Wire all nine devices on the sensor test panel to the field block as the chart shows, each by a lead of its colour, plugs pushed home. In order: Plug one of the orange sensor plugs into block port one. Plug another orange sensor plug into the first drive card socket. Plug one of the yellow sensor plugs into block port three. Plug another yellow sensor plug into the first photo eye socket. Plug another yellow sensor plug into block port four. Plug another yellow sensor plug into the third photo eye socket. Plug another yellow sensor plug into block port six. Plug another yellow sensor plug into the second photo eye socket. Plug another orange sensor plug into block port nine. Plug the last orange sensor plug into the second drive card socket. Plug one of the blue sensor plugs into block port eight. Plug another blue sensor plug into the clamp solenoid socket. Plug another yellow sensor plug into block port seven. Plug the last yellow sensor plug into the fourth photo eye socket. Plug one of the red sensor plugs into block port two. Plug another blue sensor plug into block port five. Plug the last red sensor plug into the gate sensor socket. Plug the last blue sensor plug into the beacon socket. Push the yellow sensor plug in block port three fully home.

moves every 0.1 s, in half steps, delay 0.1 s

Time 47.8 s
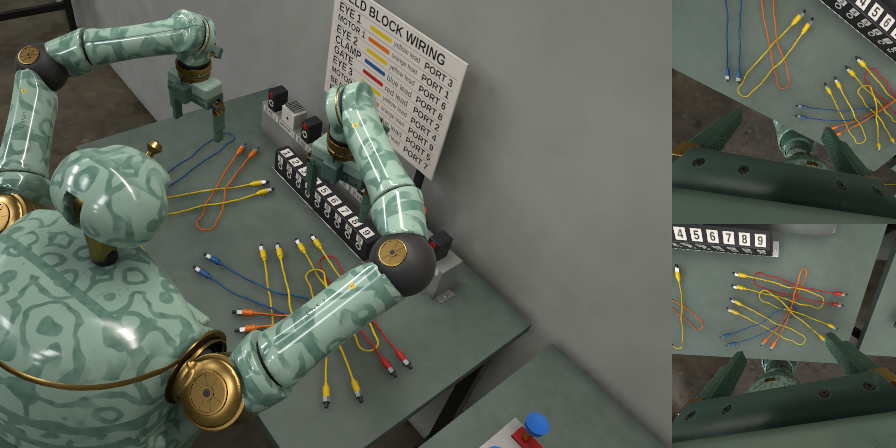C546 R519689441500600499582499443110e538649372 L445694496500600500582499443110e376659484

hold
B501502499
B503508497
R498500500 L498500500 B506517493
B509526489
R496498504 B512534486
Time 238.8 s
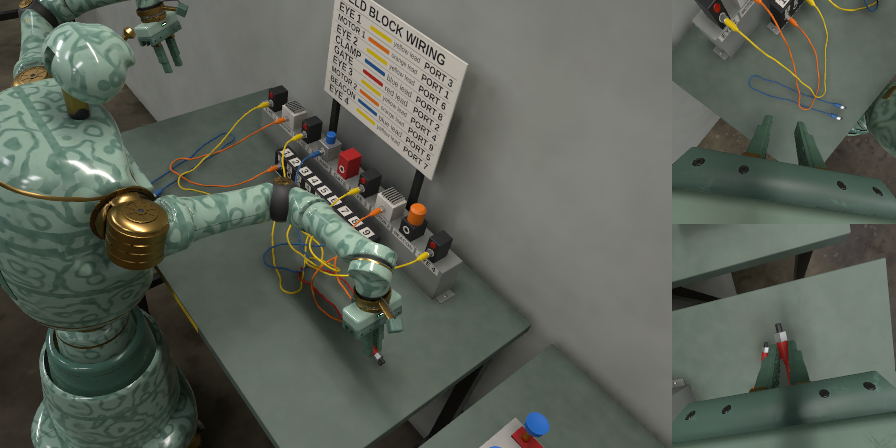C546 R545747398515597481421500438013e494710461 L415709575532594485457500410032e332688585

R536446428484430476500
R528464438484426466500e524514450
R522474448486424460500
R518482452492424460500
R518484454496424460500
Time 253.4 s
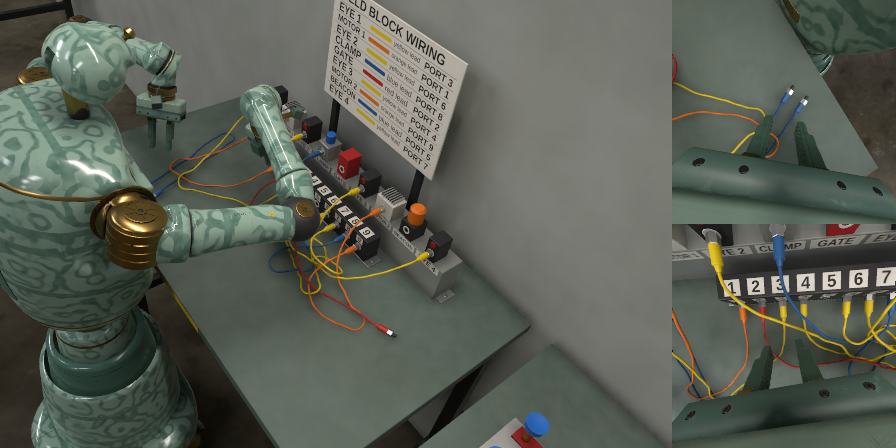C546 R487739520517597520577500436032e504709445 L412744530492594467402500522032e358702590

R543474382502454498500e521516372 L488578468500524500500
R539468382502456498500e511510372 L490546488500508500500
R539466382502456498500e499504374 L496516496
R539466382502456498500e489498376
R537466382502456498500e481494378
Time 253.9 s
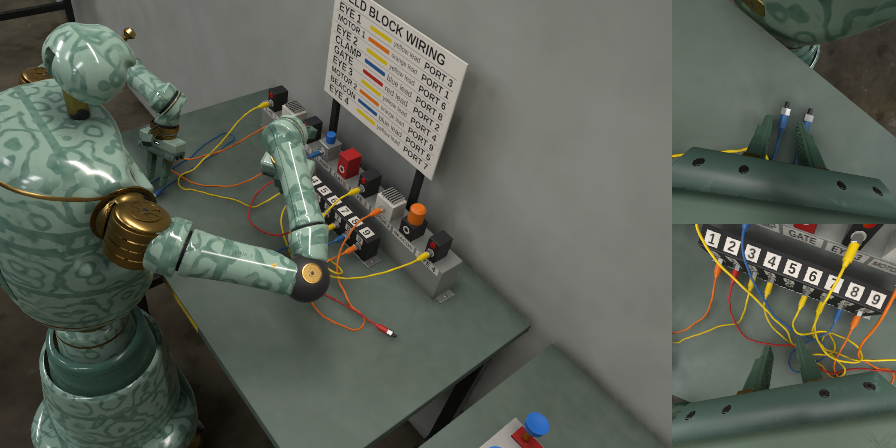C546 R498731489508595529596500472032e508714411 L410760522484594469411500546032e366714588

R535464382502456498500e473490386
R535464386502456500500e465484392
R531470400502462500500e464480410
R522476422500470500500e472480434
R512486454500484500500e484488466
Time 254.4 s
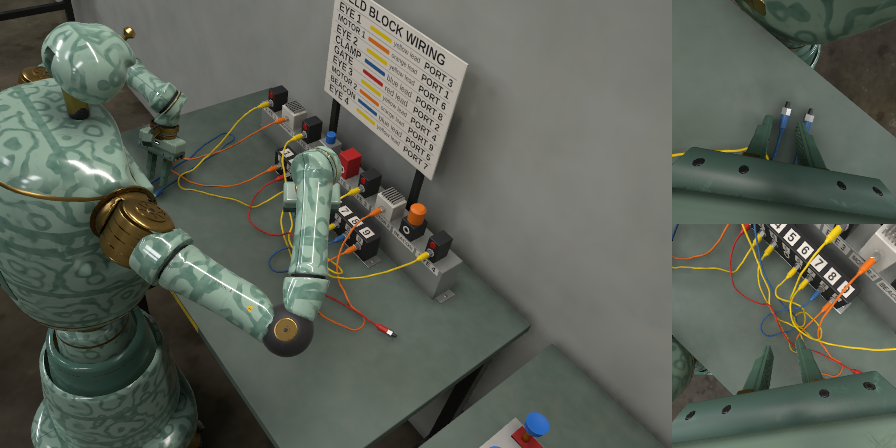C546 R508722460497594535599499511032e500711381 L410760522484594469411500545032e366714588

Re494494488
R500500496498498500500
hold
hold
hold
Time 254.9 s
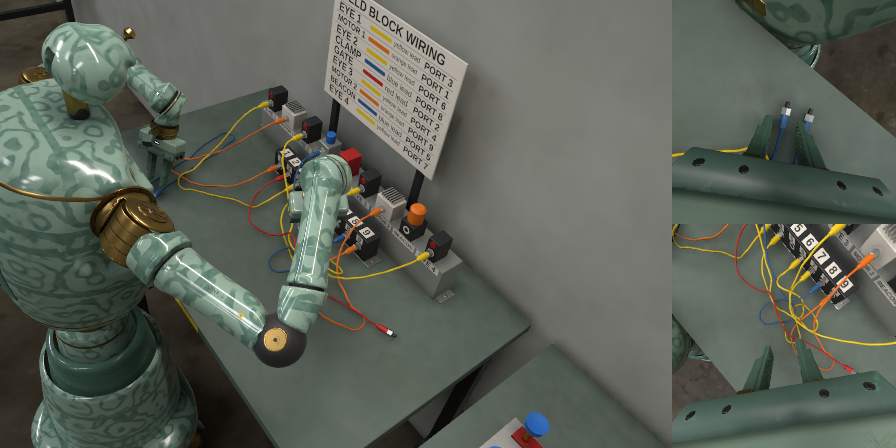C546 R510720454495594534598499518032e498709377 L410760522484594470411500545032e366714588

hold
hold
L500500500
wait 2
L498516500500502500500
L496532500500504498500
L496540500500504498500
L496538502500504500500
L498532500
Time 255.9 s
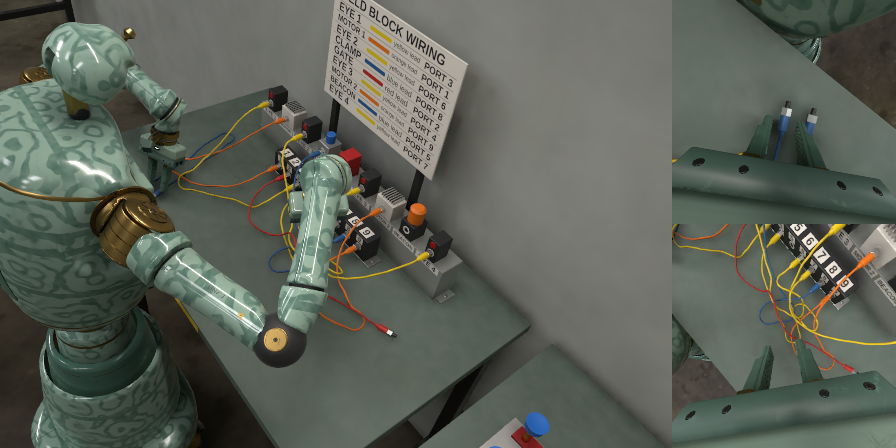C546 R510720454495594534598499518032e498709377 L410766522484594470412500547032e365718587

L500524500
L500514500
L498508500
hold
hold
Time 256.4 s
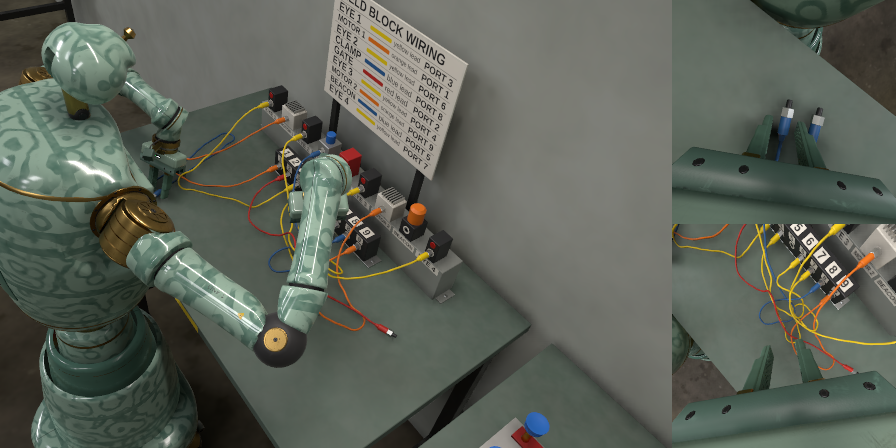C546 R510720454495594534598499518032e498709377 L410772522484594470412500548031e364721586

hold
L498504500500500500469
hold
hold
hold
L510490492500492500500
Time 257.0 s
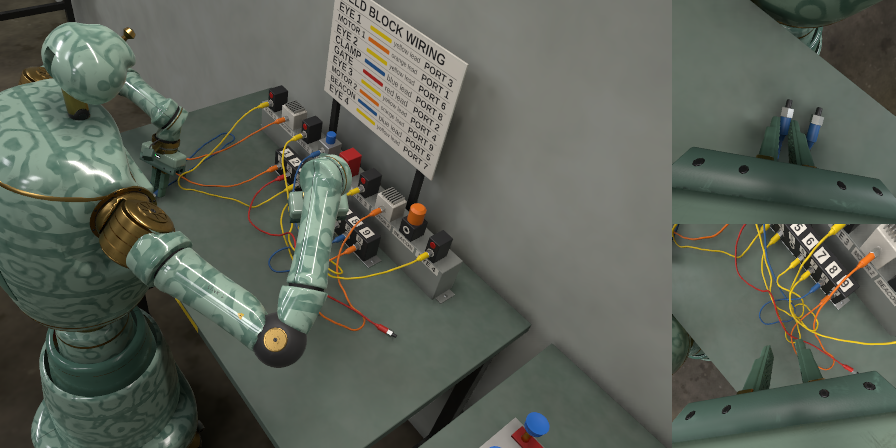C546 R510720454495594534598499518032e498709377 L410772522484594470412500548013e364721586

L528464482500480500500
L554444474500460498500
L576440466500438498500
L584450462500424500500
L578462460502414500500
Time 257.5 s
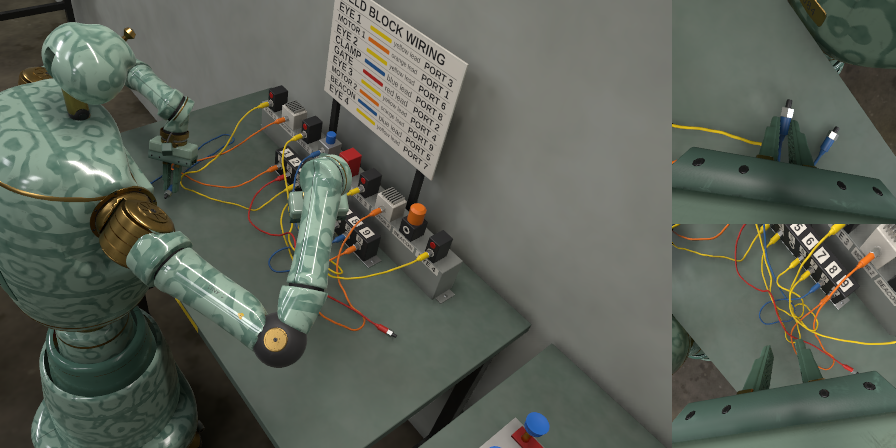C546 R510720454495594534598499518032e498709377 L423761516495594467401500514013e373716586

L568470460502412498500
L562472460500412498500
L562474462500410498500e568476478
L566474468500410498500e576468470
L578474478500410498500e580456462
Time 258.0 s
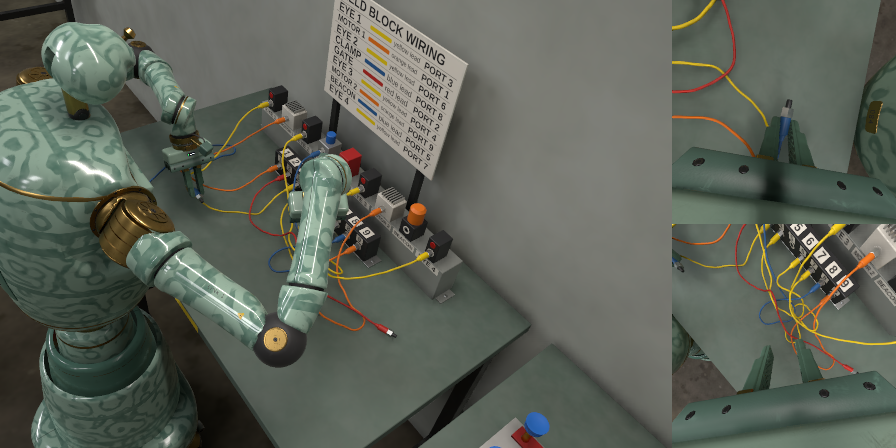C546 R510720454495594534598499518032e498709377 L441753506520595475422500437013e391709582

L592474486500410500500e582448454
L606476495500410500500
L618476501500412498500
L626476507500412498500
L626478509500414498500
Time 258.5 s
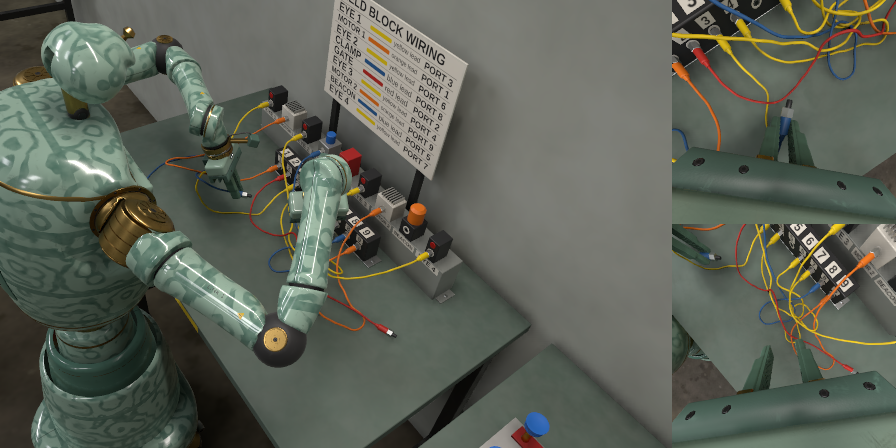C546 R510720454495594534598499518032e498709377 L469747503532595498494500400013e413696569

L626482509500416498500
L626490513502420496500
L612518519502438496500
L584560526500464496500
L550582528500484498500
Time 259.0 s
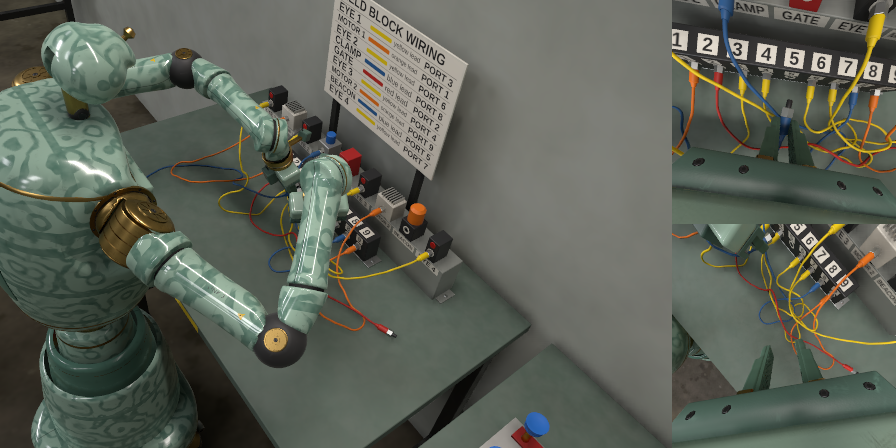C546 R510720454495594534598499518032e498709377 L498746505526595518555501417013e430688544

L522578518
L506558506
L500536502
L498518502
L498508502
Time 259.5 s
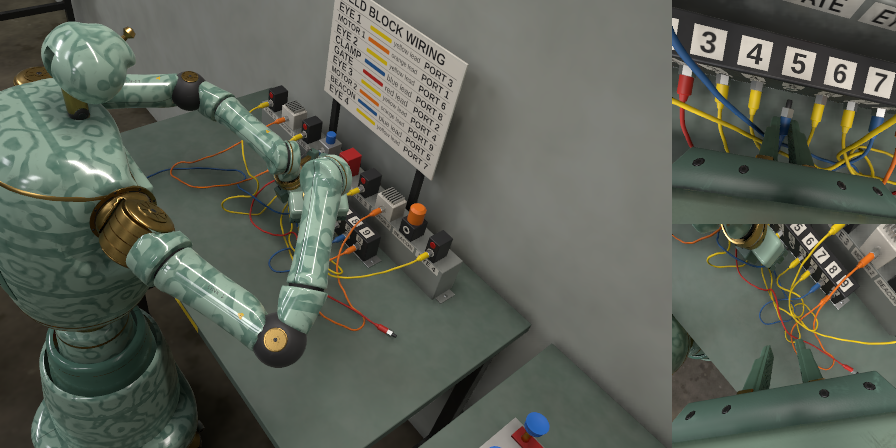C546 R510720454495594534598499518032e498709377 L506763509526595520561500421013e432700539

hold
hold
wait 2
L502500502498498500500
L506502506498496502500
L510502508
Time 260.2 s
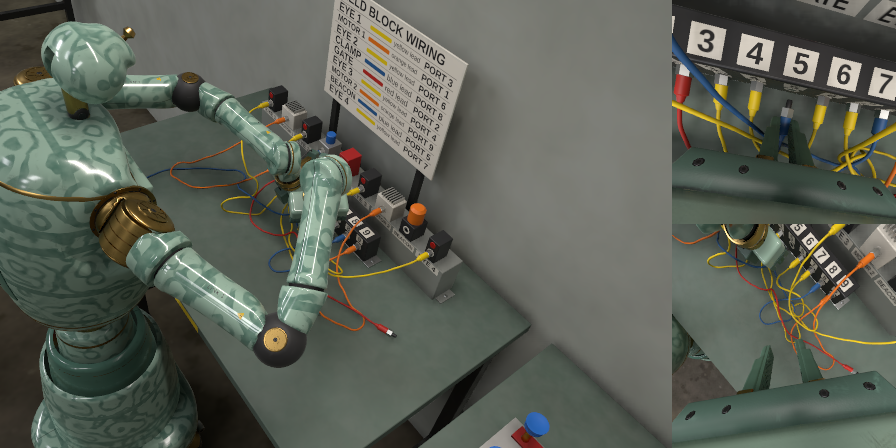C546 R510720454495594534598499518032e498709377 L506764510525595519562500421013e432701539

L514500510
L516498512
L516498514
L512500510
hold
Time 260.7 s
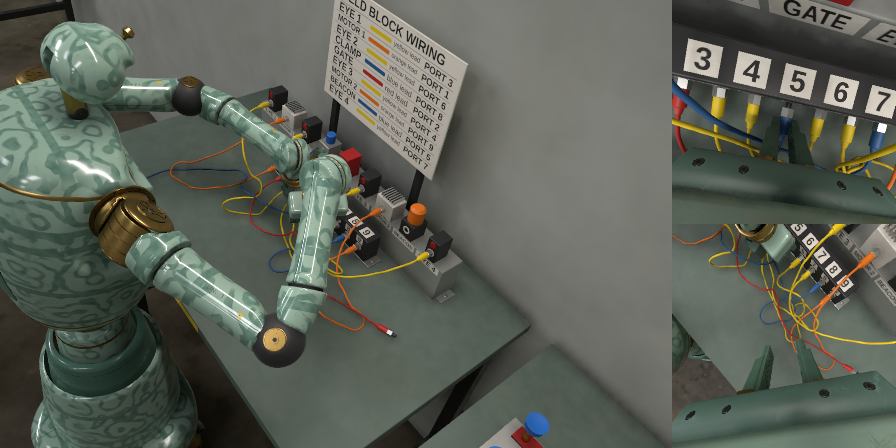C546 R510720454495594534598499518032e498709377 L509764512524595519562500422013e433702536

hold
L512500510
L518500514
L516500514
hold
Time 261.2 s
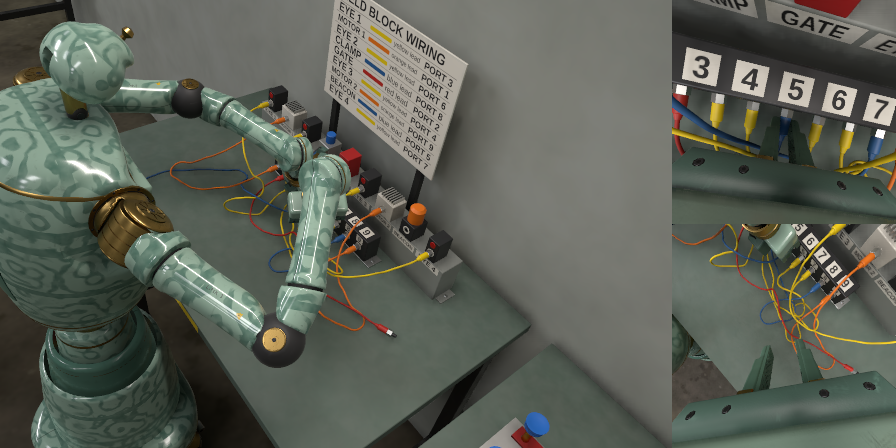C546 R509720454495594534598499518032e498709377 L511764513523596519562500422013e433702534

L506500504
L502500502
L500498500
hold
hold
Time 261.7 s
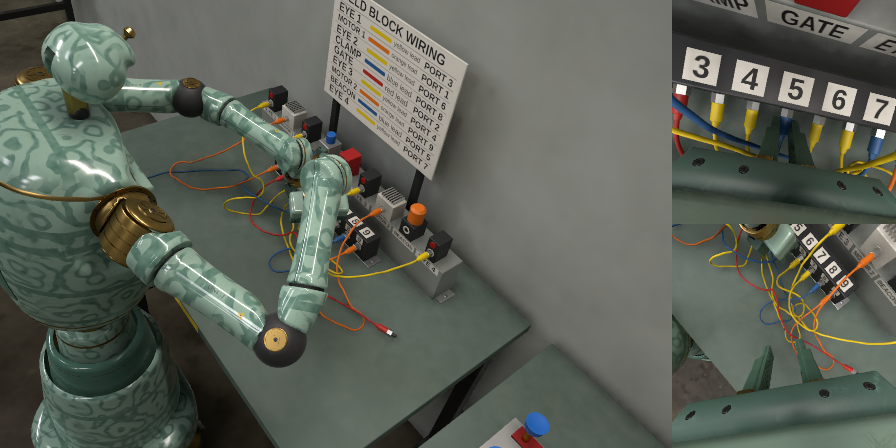C546 R510720454494594534598499518032e498709377 L511764513524595519562500422013e433702535

R516510490498526502500 L502498500500500498519
R534524480498552502500 L500494500
R550532472498574500500e478498464 L490470490
R558536466496586500500e480496470 L474440482
R560538464496590500500e484492476 L456412482500504500500
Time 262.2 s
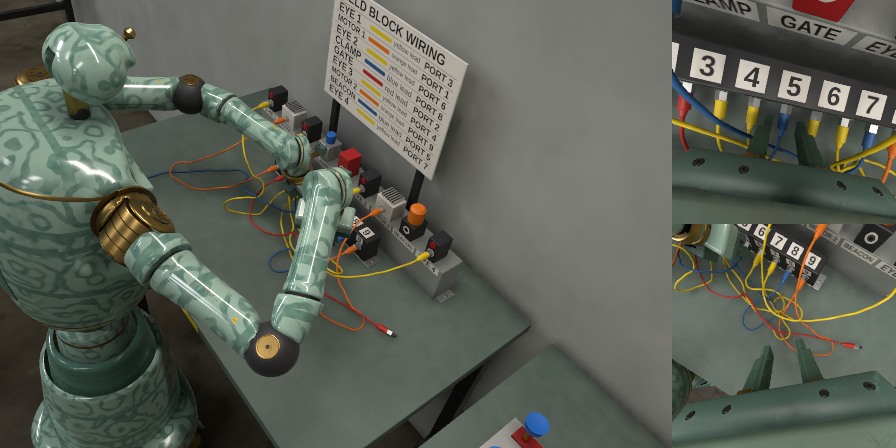C546 R518726449507595532597501476032e495709372 L509760512524595519562500422032e433701536

R562538462496592500500e490490484 L438398492500510500500
R562540462496594502500e498496496 L418414522500520500500
R562538462496594502500e504504506 L406440556500528502500
R560536462498594502500 L400464579500536502500
R558532462498594502500 L398478587500538502500
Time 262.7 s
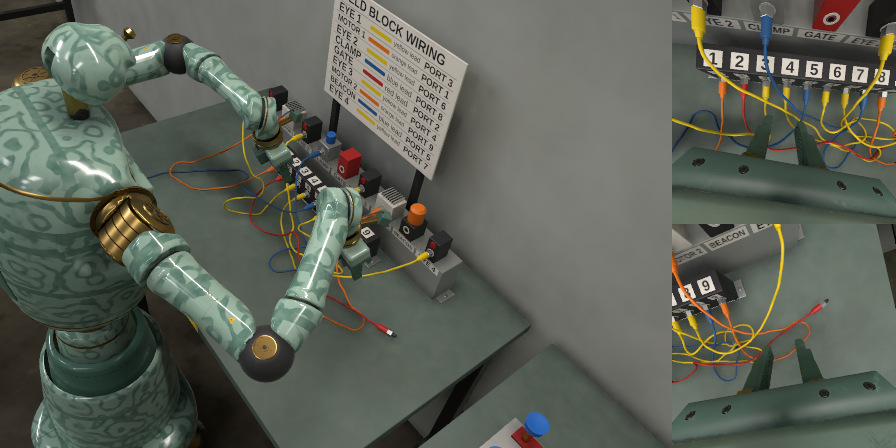C546 R535737440525596513546501411032e494708369 L490739518529595515548499412032e423686556

R556528458498594502500 L396482587500538502500
R554530456500592502500 L394478583500540502500
R552548462500586502500 L394474581500540502500e374518575
R552572470500576502500 L392470581502538502500e364518563
R540582486500550502500 L392470581502538502500
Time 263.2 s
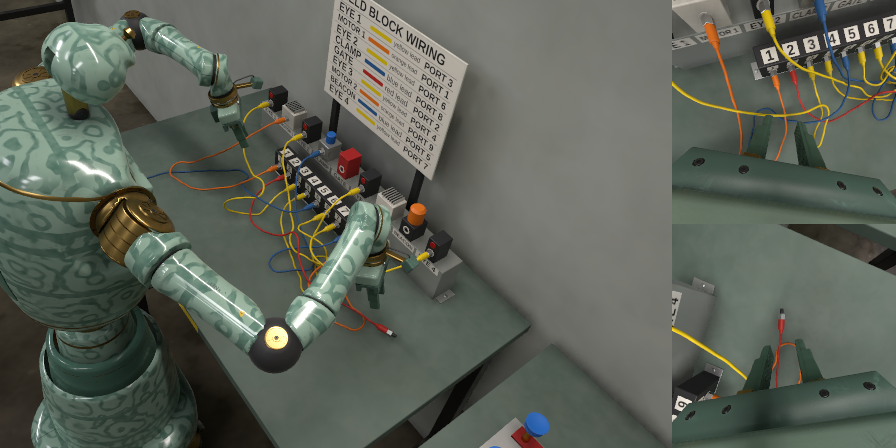C546 R550748430523597492465500406032e497710374 L462733540534594504513499401032e392689583

R522578496500524500500 L392470579500538502500
R506548500 L392470579500538502500
L392470579500538502500
R500500502 L392470581500538502500
L396472579500536500500
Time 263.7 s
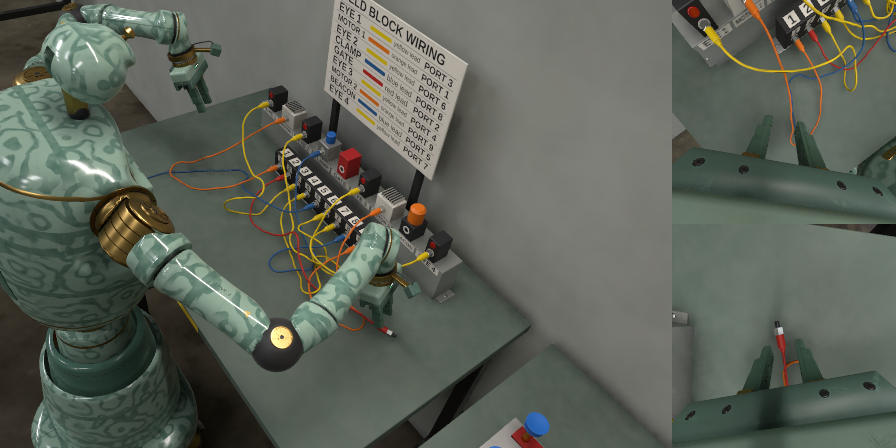C546 R554762428520597488450500413032e498716379 L434725562534594493478500402032e354692590

R500500500 L408476570500532500500
L426480554500526502500
L458486530500516502500
L484494512
hold
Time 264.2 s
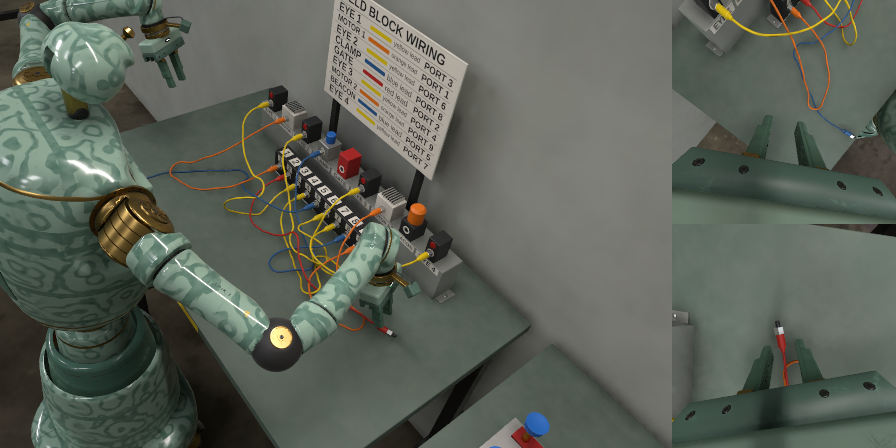C546 R554762429521597488450500413032e498716379 L416720576532594485457501410032e331692585

L498500500
hold
hold
R504514502500502500500
R506532504500504500500
R506540504500504498500
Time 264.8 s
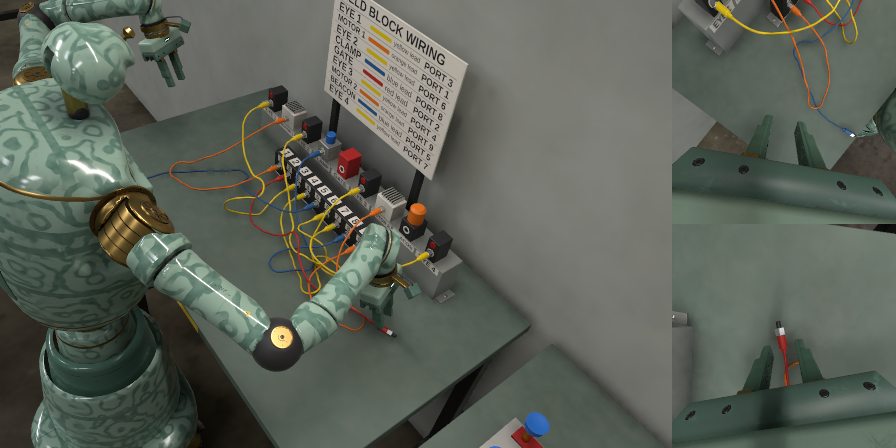C546 R555764429520597488449500414032e498717379 L416720576531594486457500410032e330692585

R506536502500504498500
R502530500
R500524500
R500516500
R500508500
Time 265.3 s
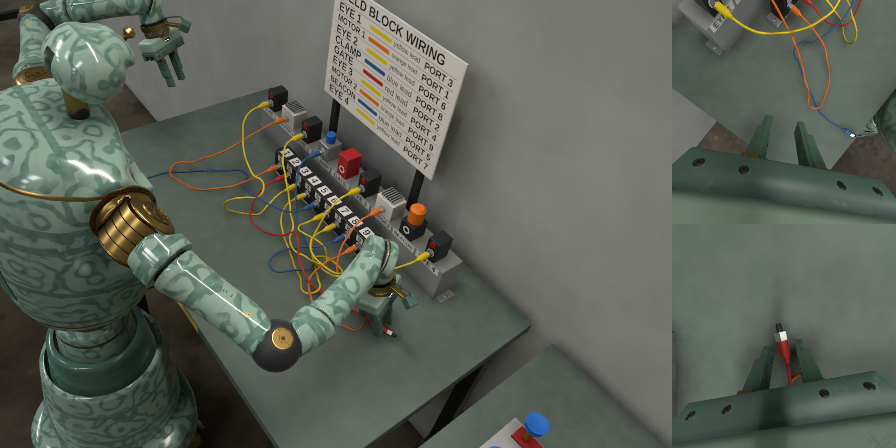C546 R556773429521597487447500415032e497721381 L416720576531594486457500410032e330692585

hold
hold
R498504500
R498506500
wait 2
R498506500500500502468
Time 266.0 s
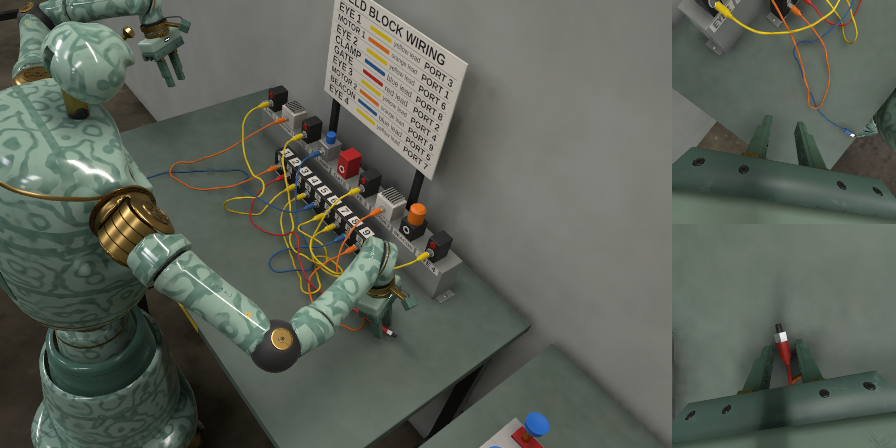C546 R556773429521597487447500415032e497721381 L416720576531594485457500410032e330692585

hold
hold
R500506498
R494488494500498500500
R486454488498494500500
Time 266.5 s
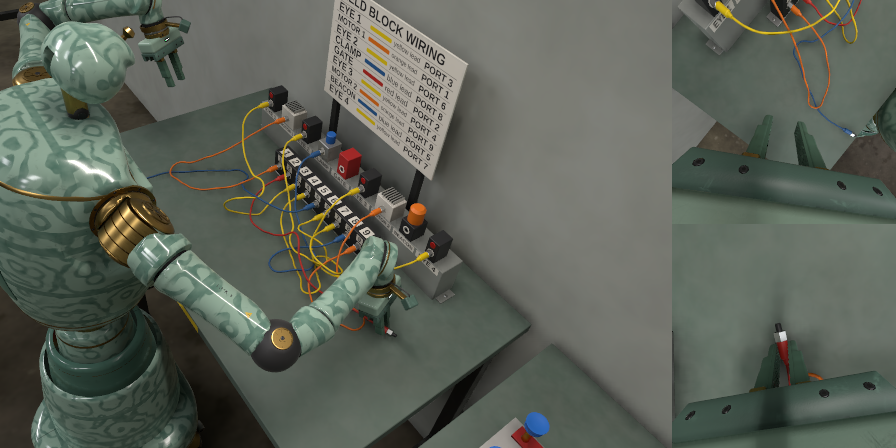C546 R556773430521597487447500415013e497721381 L416720576531594485457500410032e330692585

R474416484498488500500
R462392484500484502500
R450390500500474502500
R438400526500462502500
R428418554500452504500
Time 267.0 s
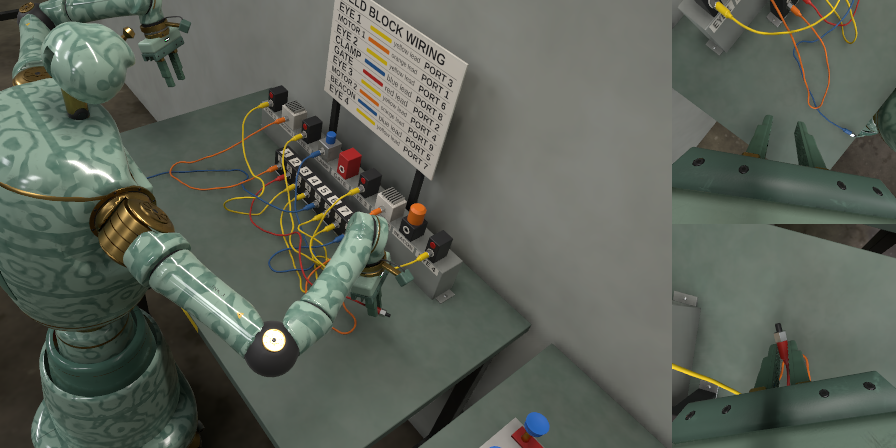C546 R546750428523597491463500407013e496710373 L416720576531594486457500410032e330692585

R424438576500448504500e518498526
R422452590500446504500e528506546
R424458596500448502500e532506556
R427468602500452502500e536498570
R433478610500456502500e538492582
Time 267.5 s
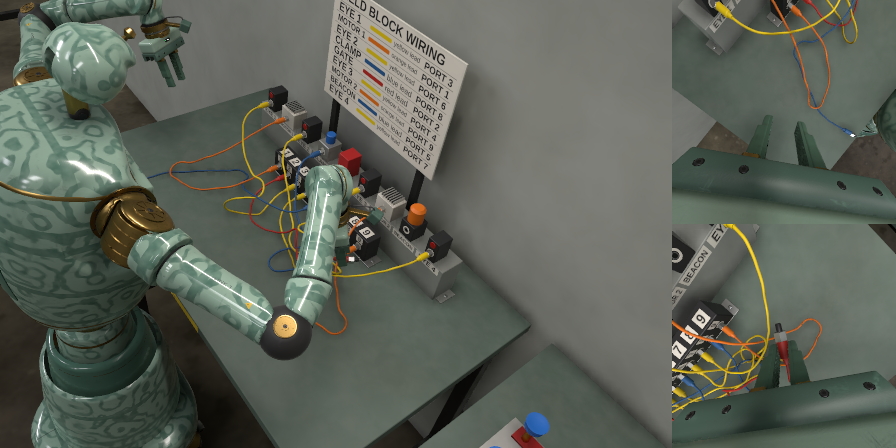C546 R526735449524597502509500400013e500708380 L416720576531594486457500410032e331692585

R441490616502462502500e536488592
R449500620502466502500e529494600 L500500500
R455506622502470502500e521508612
R455508622502470500500e513514614
R459510624502470500500e503518616
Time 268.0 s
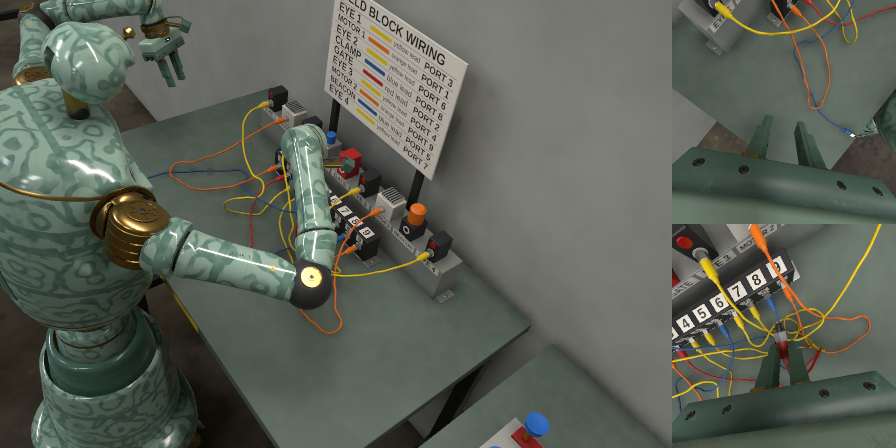C546 R512734481520598509540500408013e509707405 L416720576531594486457500410032e331692585

R465512626502472500500e493514616
R485516624502476500500
R517522618504480498500
R541526600504486498500
R554526574
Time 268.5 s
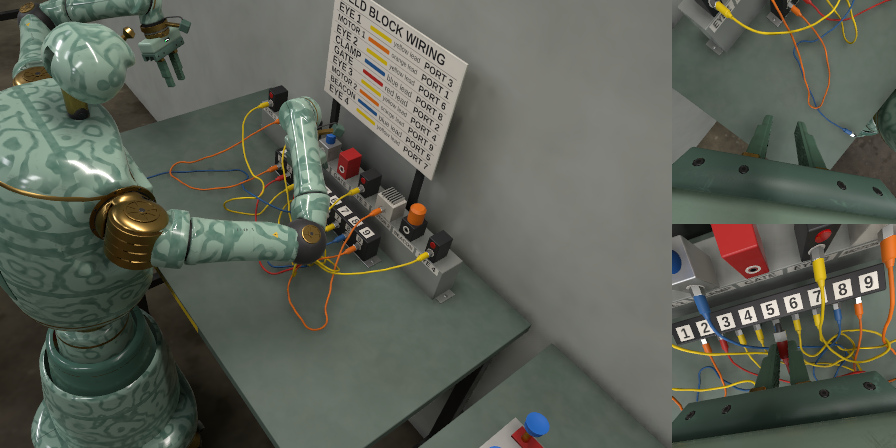C546 R508738510518598513559500419013e506712436 L416720576531594486457501410032e331692585

R546518544502498498500e476524546
R522508518
hold
R500500498
hold
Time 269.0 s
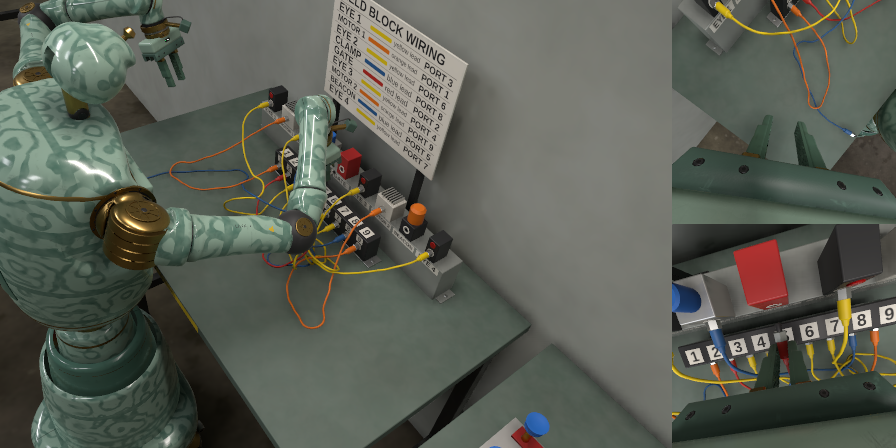C546 R516742521518597514561500421013e501716446 L416720576531594486457500410032e331692585

hold
hold
R510500506
R520500512
R520500514
R516500512
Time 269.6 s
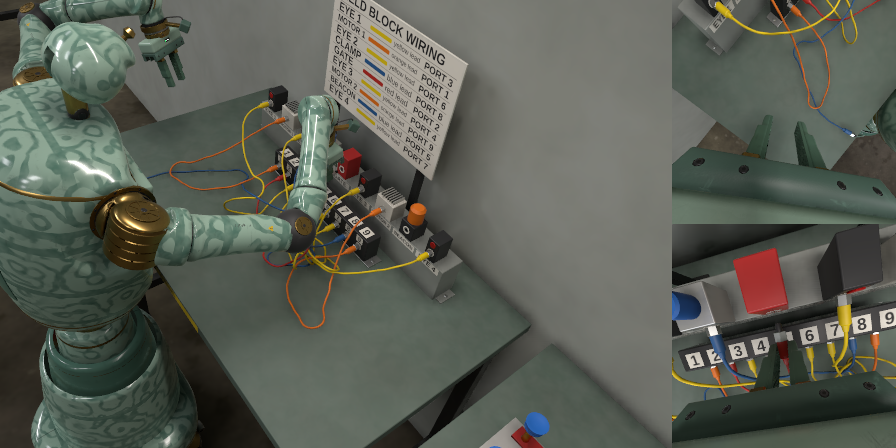C546 R518742522518597514561500421013e501716447 L416720576531594486457500410032e330692585

R516498512
R518498512
R514500508
hold
hold
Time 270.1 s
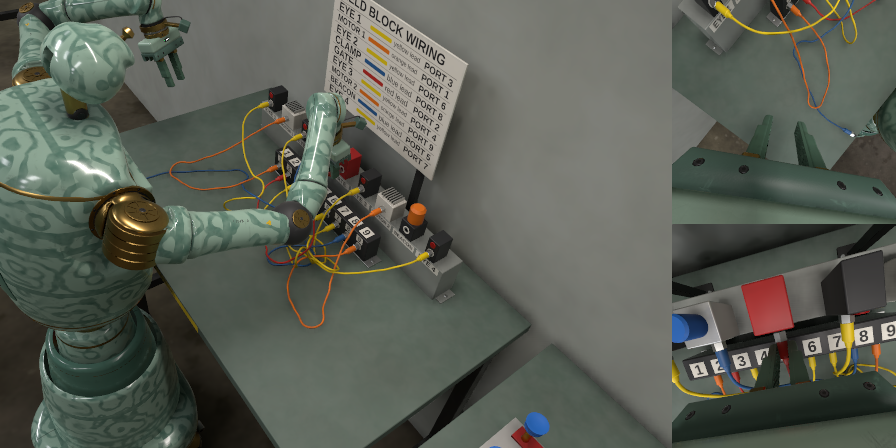C546 R522742525517598514561500421013e499715451 L416720576532594486457501410032e330692585

hold
R514500508
R520500514
hold
hold
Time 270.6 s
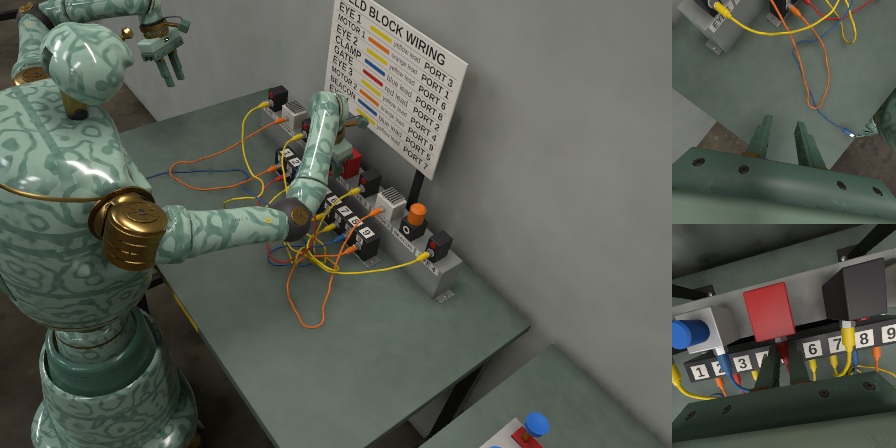C546 R523742526516598513561500421013e499714452 L416719576532594486457501410032e331692585

R508500504
R504500502
R502500502
hold
hold
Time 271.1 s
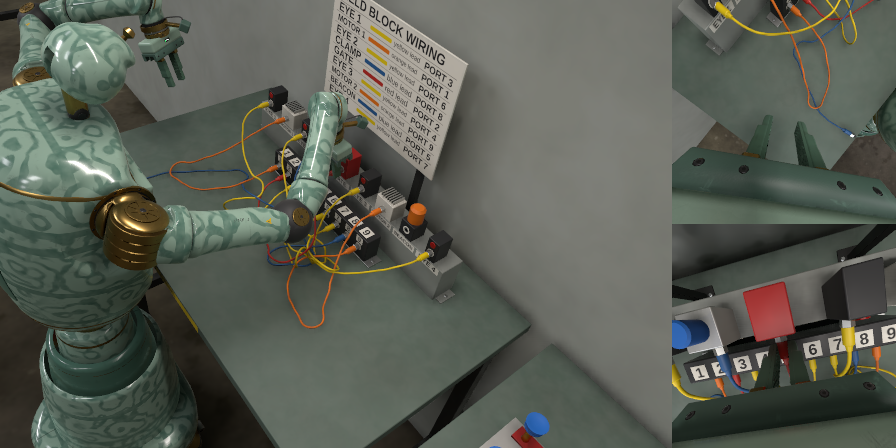C546 R523742526517598514561500421013e499715452 L416720576531594486457500410032e331692585

R504500502502500498519 L468514508500522502500
R500498500 L434528516500544502500
R482488486500500498500 L404540524500562504500
R460476466500496500500 L386546525502574504500
R448462438502488500500 L376550525504580504500
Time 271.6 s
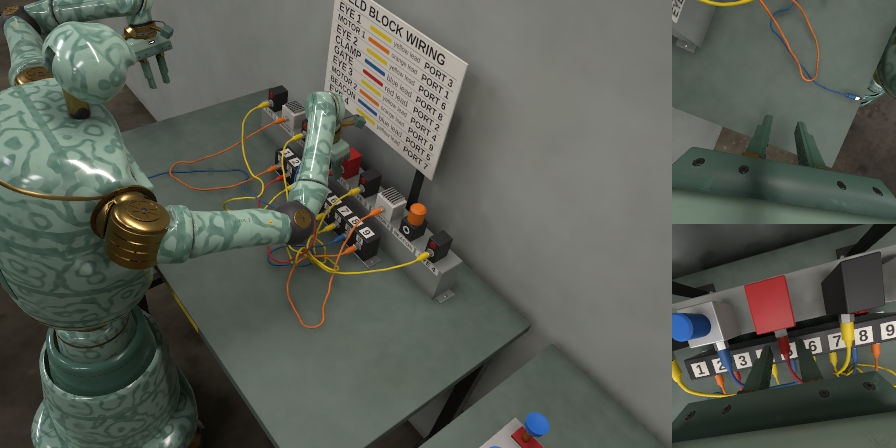C546 R522742525518597514561500421032e500715450 L404725579525594478434500425032e321693581

R446458416502478498500e534488416 L376550525504580504500
R459460398500466498500e535486396 L374550527504582504500
R475466388500454498500e529484382 L374550527504582502500
R487470382502446498500 L376552527504582502500e454502458
R493472378504440498500 L376550527506580502500e456510456
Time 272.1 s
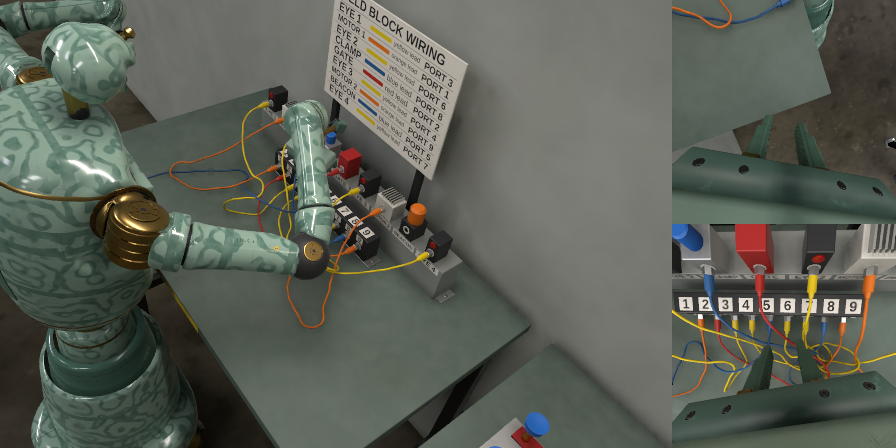C546 R511731500516596522582499443032e508712427 L368740587501596471400501498032e305691569

R497474378504438500500 L376550527506580500500
R499474380502440500500 L378550527504580500500
R499474380502440500500 L394544523504570500500
R497476384504440500500e467484382 L416534520504556500500
R497478398504448500500e465480400 L452520512502532500500
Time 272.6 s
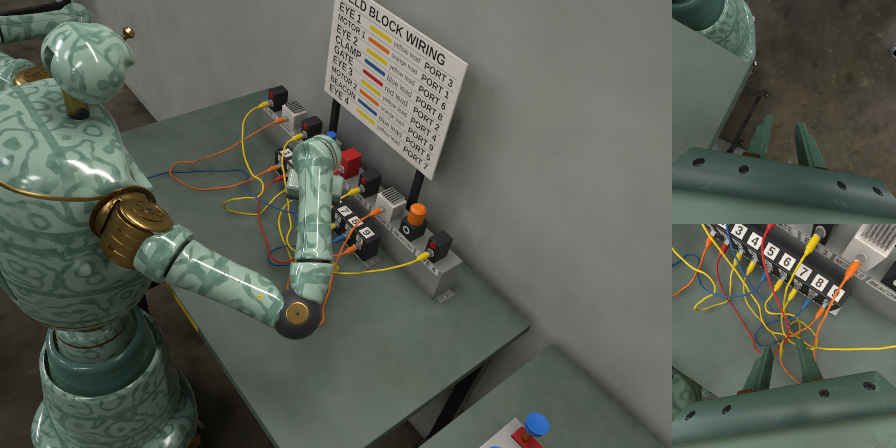C546 R511724468502594533600500494032e505714394 L338753594485597480421501562032e294694557

R498482420502460500500e468478424 L484506504
R500490456500476502500e482482458 L498500502502502502500
hold
hold
R498498498
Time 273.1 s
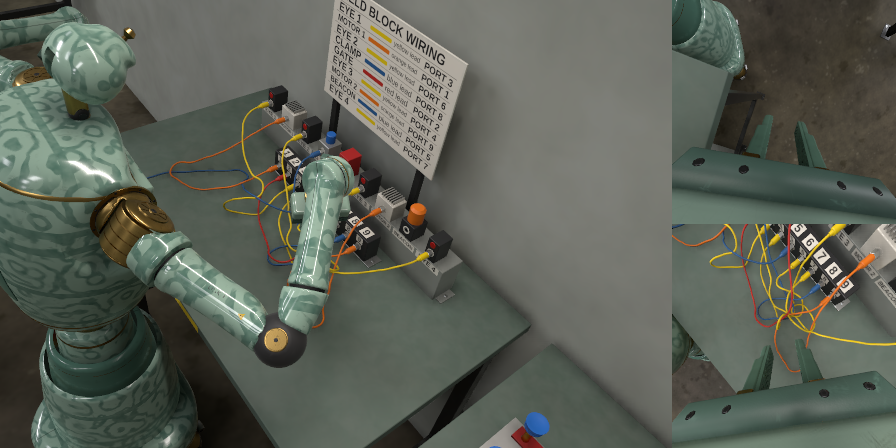C546 R510721454494594534598500519032e499710377 L334754595483597482428500569032e292696554

hold
R500500498 L500500500
B500499500
B500495500
B500488500
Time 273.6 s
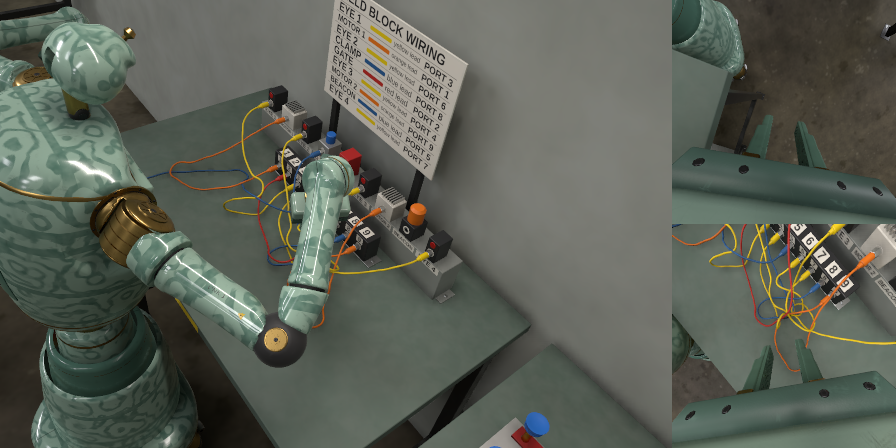C546 R511721454494594534598500519032e499710377 L334755595483597482428500569032e293696554

B500480500
B500472500
B500464499
B500457499
B500452500
